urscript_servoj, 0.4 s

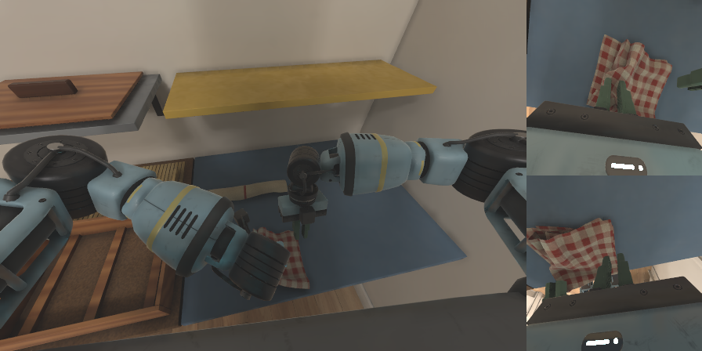R joints 108 32 -102 106 -81 84 -113, 394 -132 71, -30 -3 -95, 9 -100 1, 12. L joints 110 6 -109 124 -122 89 128, 346 -4 74, 39 4 -92, 10 -100 0, 12. Torso joints 438. Base. Head -6 47. Camera 176 -8 550, 68 -7 -73, -10 -100 0
servoj([1.8934, 0.5646, -1.7881, 1.8467, -1.4204, 1.4613, -1.9702]) # right
rq_move(226) # right
servoj([1.9280, 0.1045, -1.9040, 2.1603, -2.1248, 1.5613, 2.2319]) # left
rq_move(227) # left
set_torso([0.438])
set_base([0.000, 0.000, 0.0000])
set_head([-0.0990, 0.8193])

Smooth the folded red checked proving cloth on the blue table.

servoj([1.8872, 0.5758, -1.7929, 1.8718, -1.4297, 1.4547, -1.9563]) # right
servoj([1.9216, 0.1302, -1.9068, 2.1426, -2.1248, 1.5329, 2.1964]) # left
